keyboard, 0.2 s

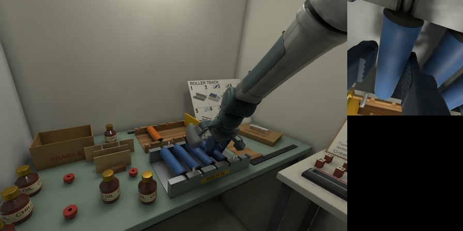R 141 339 505, -18 92 34, -89 0 -45, 38. Base. Camera 377, 1 34 94, 100 -3 0

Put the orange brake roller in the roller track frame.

> a7 r28 w4
